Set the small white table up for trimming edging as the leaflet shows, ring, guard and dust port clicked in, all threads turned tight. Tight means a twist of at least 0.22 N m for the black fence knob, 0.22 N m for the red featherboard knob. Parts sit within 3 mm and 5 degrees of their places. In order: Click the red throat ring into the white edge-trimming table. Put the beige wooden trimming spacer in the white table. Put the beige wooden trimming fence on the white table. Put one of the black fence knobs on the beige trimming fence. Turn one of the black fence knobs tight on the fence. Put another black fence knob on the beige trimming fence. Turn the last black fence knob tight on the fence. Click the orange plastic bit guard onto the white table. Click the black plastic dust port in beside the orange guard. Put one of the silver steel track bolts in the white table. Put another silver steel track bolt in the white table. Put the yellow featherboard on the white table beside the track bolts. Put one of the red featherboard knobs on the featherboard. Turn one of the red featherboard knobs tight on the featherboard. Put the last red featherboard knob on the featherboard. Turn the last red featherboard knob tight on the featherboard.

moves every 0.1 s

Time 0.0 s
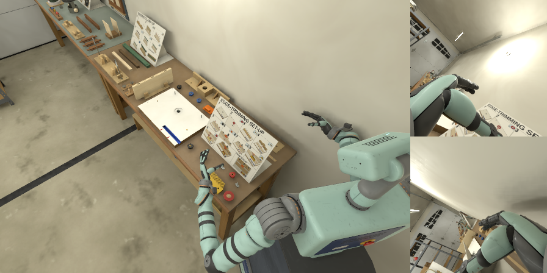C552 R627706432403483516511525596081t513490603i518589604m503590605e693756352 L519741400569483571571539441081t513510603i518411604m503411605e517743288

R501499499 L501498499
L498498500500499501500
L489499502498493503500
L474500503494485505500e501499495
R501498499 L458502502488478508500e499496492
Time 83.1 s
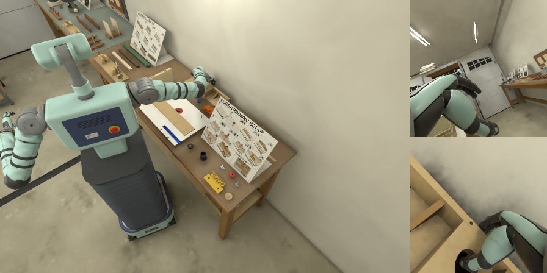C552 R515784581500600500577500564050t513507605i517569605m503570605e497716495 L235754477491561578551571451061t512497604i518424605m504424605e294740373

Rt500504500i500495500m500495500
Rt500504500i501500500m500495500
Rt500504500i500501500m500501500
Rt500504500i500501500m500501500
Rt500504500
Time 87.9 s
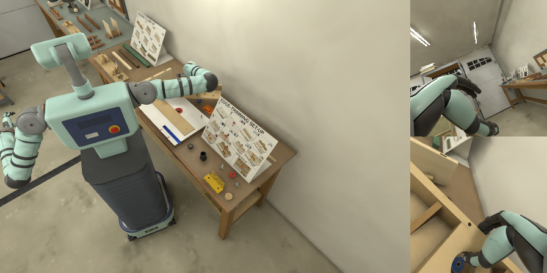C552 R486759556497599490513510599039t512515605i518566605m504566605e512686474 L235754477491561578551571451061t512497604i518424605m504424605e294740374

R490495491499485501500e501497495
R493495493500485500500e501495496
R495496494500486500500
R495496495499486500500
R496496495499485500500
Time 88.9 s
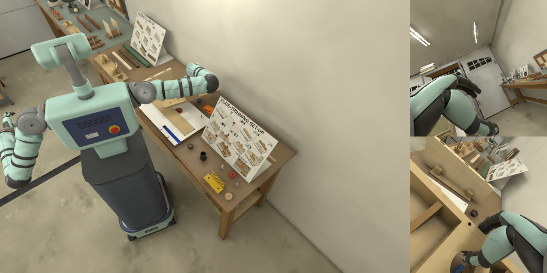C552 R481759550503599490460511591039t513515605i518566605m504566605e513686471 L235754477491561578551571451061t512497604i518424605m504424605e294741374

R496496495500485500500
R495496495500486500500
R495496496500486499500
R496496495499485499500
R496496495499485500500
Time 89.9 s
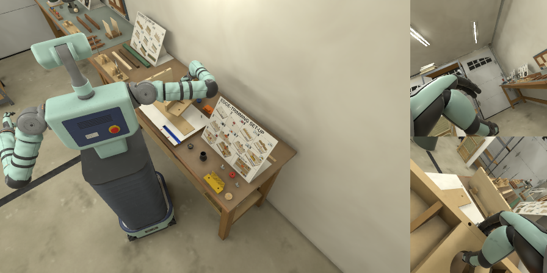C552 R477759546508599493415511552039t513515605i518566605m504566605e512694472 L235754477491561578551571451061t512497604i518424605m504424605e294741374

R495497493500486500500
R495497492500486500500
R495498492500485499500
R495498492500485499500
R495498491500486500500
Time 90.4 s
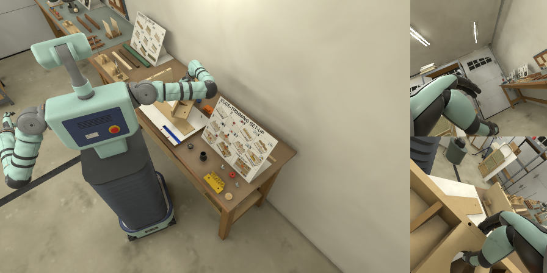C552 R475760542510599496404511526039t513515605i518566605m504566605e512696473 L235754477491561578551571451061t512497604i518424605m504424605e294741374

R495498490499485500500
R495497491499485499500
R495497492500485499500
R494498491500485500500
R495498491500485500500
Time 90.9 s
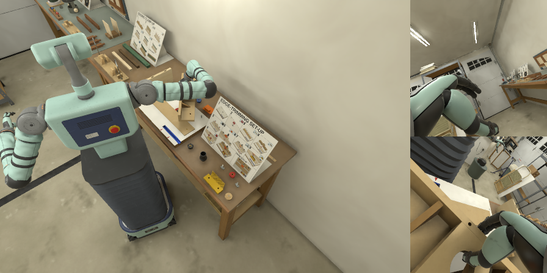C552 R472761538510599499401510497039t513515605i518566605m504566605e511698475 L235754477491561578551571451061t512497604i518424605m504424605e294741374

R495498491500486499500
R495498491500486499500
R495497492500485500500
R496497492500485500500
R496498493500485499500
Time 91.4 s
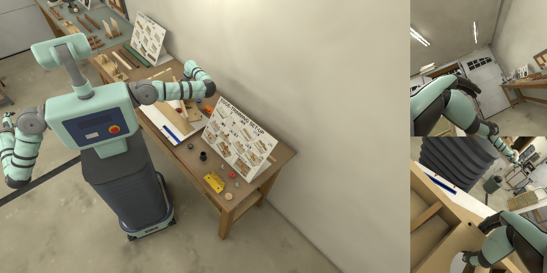C552 R470762534510599502405510470039t513515605i518566605m504566605e510698477 L235754477491561578551571451061t512497604i518424605m504424605e294741374

R496498493500485499500
R497497493500485500500
R497497494500486500500
R497497494500487499500
R497497494500487499500
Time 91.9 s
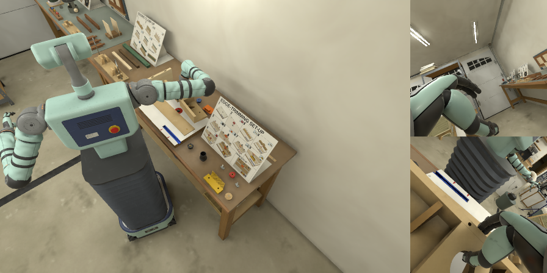C552 R469763531509599504416510447039t513515605i518566605m504566605e509698480 L235754477491561578551571451061t512497604i518424605m504424605e294741374

R497497495500489500500
R498497496500493500500
R499496498501497499500
R499496499501499499500
hold
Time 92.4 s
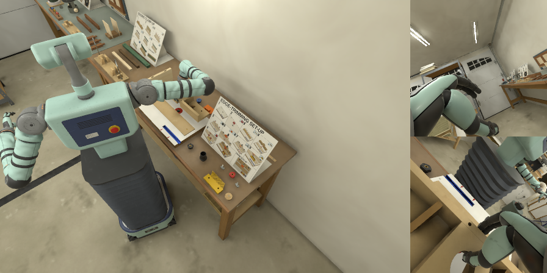C552 R468763529509599506424511435039t513515605i518566605m504566605e509699481 L235754477491561578551571451061t512497604i518424605m504424605e294741374

hold
R499499500
R499502500
R499504500500501499500
R499506501
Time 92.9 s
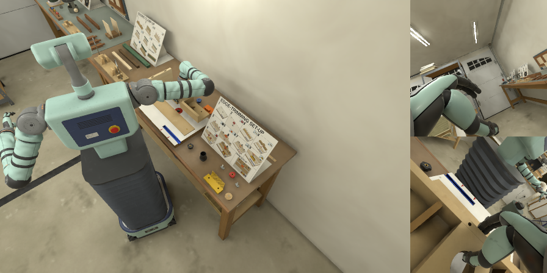C552 R468765530510599505424511436039t513515605i518566605m504566605e509700482 L235754477491561578551571451061t512497604i518424605m504424605e294741374

R500505501
R500502500500501499500
R499499500
hold
hold
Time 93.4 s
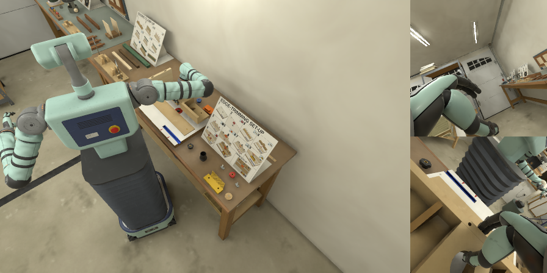C552 R468768530510599505423511437039t513515605i518566605m504566605e508703482 L235754477491561578551571451061t512497604i518424605m504424605e294741374

hold
R499498498
R500501498501499499500
R500503499
R499503499
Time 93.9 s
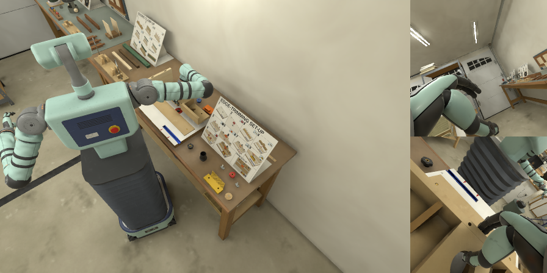C552 R468771530511599505424511436039t513515605i518566605m504566605e507704482 L235754477491561578551571451061t512497604i518424605m504424605e294741374

R499501499
R500500499
hold
Rt504525493m500490497
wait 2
R500495499
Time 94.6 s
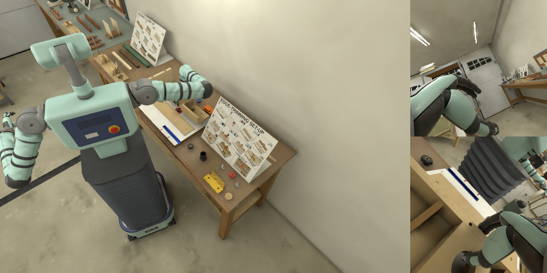C552 R468772530511599505424512436039t513515605i518566605m503566605e507705482 L235754477491561578551571451061t512497604i518424605m504424605e294741374

R500493499
R500490498
R500488498
R500489498
R499490498
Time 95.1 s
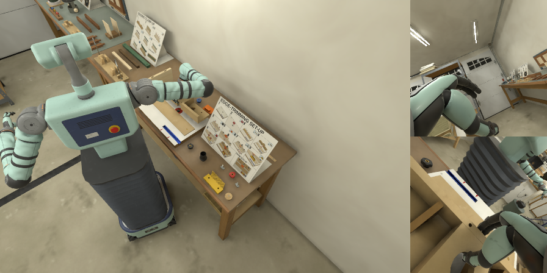C552 R468769530511599505424512436039t513514605i517566605m503566605e508703482 L235754477491561578551571451061t512497604i518424605m504424605e294741374

hold
hold
hold
R501497497503501501500
R501499496505501502500
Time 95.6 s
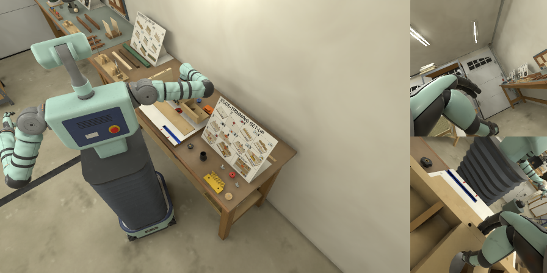C552 R469768530509599508423512437039t514514605i518566605m504566605e508702481 L235754477491561578551571451061t512497604i518424605m504424605e294741374

R501501497
R500502498502500501500
R499502499t500525493m500491498
R500502499
R500501500
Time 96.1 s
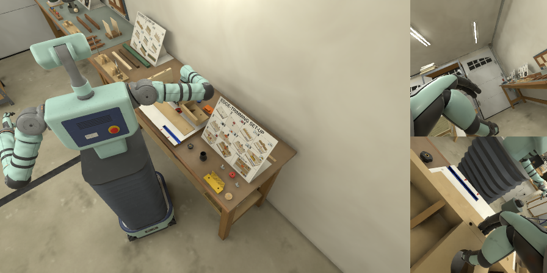C552 R468770529508599510423513437038t515515604i518566605m503566605e509705478 L235754477491561578551571451061t512497604i518424605m504424605e294741374

hold
R501499501500500500500
Rt499524494
hold
R500497500
R500495500
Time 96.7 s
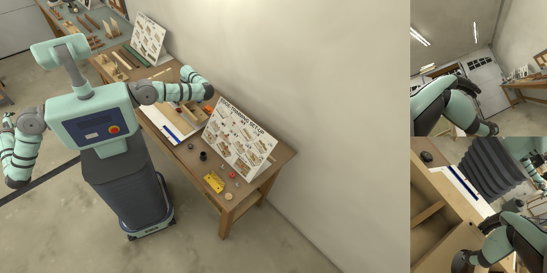C552 R469770529508599511423513437038t514515604i517566605m503566605e509704478 L235754477491561578551571451061t512497604i518424605m504424605e294741374

R500492500
R499489500
R499489499
R499491499
R499493499
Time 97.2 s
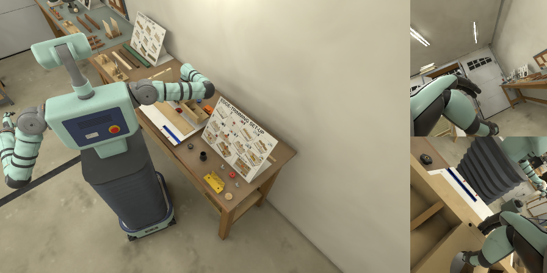C552 R469768529508599510423513437039t513515605i517566605m503566605e509702479 L235754477491561578551571451061t512497604i518424605m504424605e294741374

R499495499
hold
hold
R499499500500499500500
R498501501
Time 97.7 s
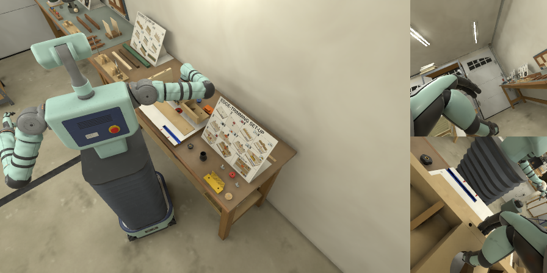C552 R469767530508599510423512437039t513515605i517566605m503566605e509702479 L235754477491561578551571451061t512497604i518424605m504424605e294741374

R498503501500499500500
R499503501
R500502500
R499500499
R499498499
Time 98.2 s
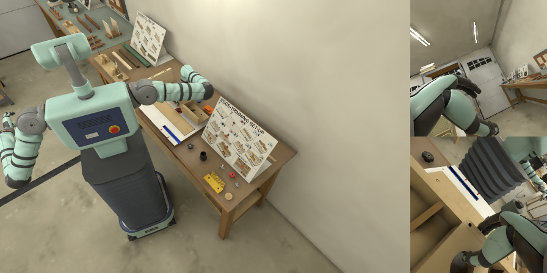C552 R469771530507599509424511436039t513515605i518566605m503566605e508705480 L235754477491561578551571451061t512497604i518424605m504424605e294741374

hold
hold
R499499499
R499501499
R500503499t500525493i500484497
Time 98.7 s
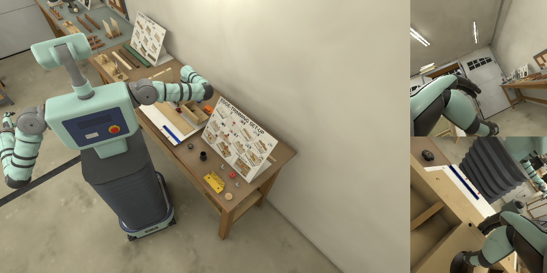C552 R468772530507599510424512436039t513515605i518566605m503566605e508706480 L235754477491561578551571451061t512497604i518424605m504424605e294741374

R500504499
R499503499
R499501499
hold
hold
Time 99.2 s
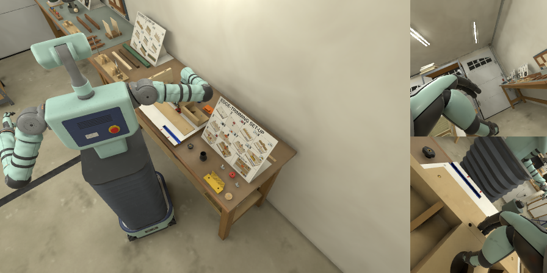C552 R468775530507599510424512436039t513515605i518566605m503566605e507708480 L235754477491561578551571451061t512497604i518424605m504424605e294741374

R500499500500500500500t500519496i500488498m500492498
Rt500506499i500496500m500497500
Rt500499500i500501500m500501500
Rt500499500i500501500
Rt500499500i500502500m500502500
Rt500498500i500502500m500502500
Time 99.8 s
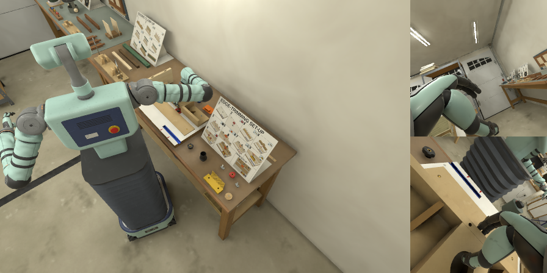C552 R468775530507599509424511436044t513512605i518569605m503569605e507708480 L235754477491561578551571451061t512497604i518424605m504424605e294741374

Rt500493500i500506500m500506500
Rt500490500i500508500m500508500
Rt500493500i500505500m500505500
Ri500501500
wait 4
Rm500499500
hold
hold
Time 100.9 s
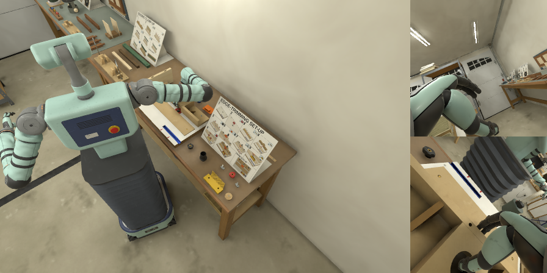C552 R468775530507599509424512436059t513504605i518575605m503575606e507708480 L235754477491561578551571451061t512497604i518424605m504424605e294741374

R499495499
R499490499
R500481500
R500474500
R500472499
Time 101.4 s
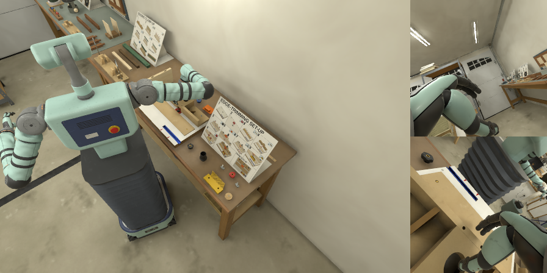C552 R468768530507599510424512436058t513503605i518575605m503574606e509703480 L235754477491561578551571451061t512497604i518424605m504424605e294741374

R500475499
R500484500
hold
hold
hold
hold
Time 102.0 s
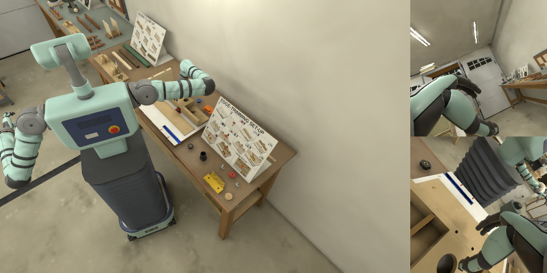C552 R468762530507599510424512436058t513503605i518575605m503574606e510697480 L235754477491561578551571451061t512497604i518424605m504424605e294741374

hold
R500499500
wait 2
R500499500
Rt500499500i500502500m500501500
Rt500495500i501507500m501505500
Rt500490499i501509500m501510500
Rt500488499i502512499m502513500
Rt500490499m502510500
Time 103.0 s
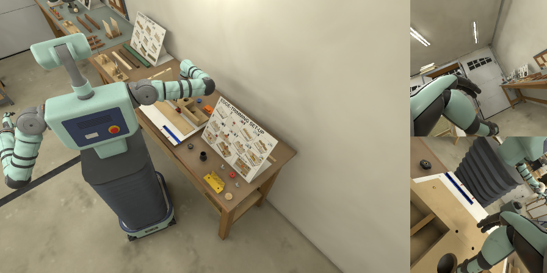C552 R468762530507599509424512436077t513495604i519585605m504584606e510698480 L235754477491561578551571451061t512497604i518424605m504424605e294741374

Rt500495499
hold
hold
R491499501503498501500t500507502i500498501m500498500
R480499502506496501500t500512501i500492501m500492499
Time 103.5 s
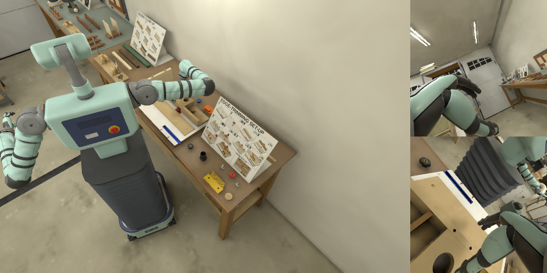C552 R467762531506599511425512435081t513491604i520589604m506589606e509698480 L235754477491561578551571451061t512497604i518424605m504424605e294741374

R470500503509494502500i500488501m500489500
R463500504511493503500t500511500i500488500m500489500
R458500505513492503500t500503500i500496500m500497500e491525506
R455500506514491504500t500512500i500495500m500493499
R454500506514490504500t500502500i500498500m500498500
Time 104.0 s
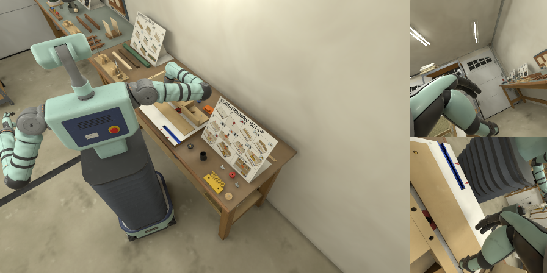C552 R446763534499595532434524429058t513505605i520575606m506577605e505709483 L235754477491561578551571451061t512497604i518424605m504424605e294741373

R455500506514491504500t500502500i500496500m500495500
R455501506514491504500t501513499i499493500m500492500
R454501506515491505500t500499500i500499500m500498500
R454501506515491505500e476532509
R455501506514491504500e473531509
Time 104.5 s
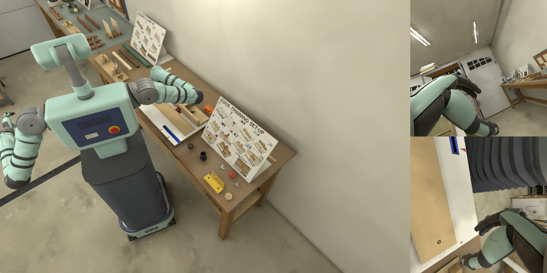C552 R418764540484580557445541427050t513509605i520571606m506571605e495724490 L235754477491561578551571451061t512497604i518424605m504424605e294741373

R458501506513491503500i500501500e473527509
R462501505512492503500
R469501503510494503500
R478500502508495503500
R489499501
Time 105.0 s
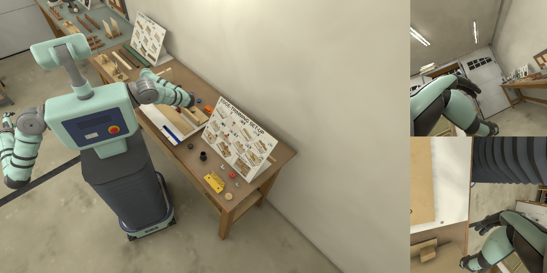C552 R401764543473568568452552430052t513507605i520572606m506572605e482735494 L235754477491561578551570451061t512497604i518424605m504424605e294741373

R497499500
hold
hold
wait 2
B500500498
B501500493
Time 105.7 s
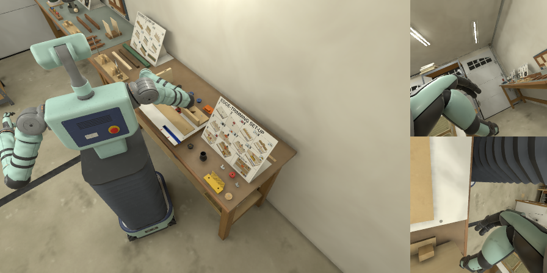C552 R400764543473568569452552430052t513507605i520572606m506572605e482736494 L235754477491561578551571451061t512497604i518424605m504424605e294741374

B502500485
B502501476
B503501468
B504500461
B504500453
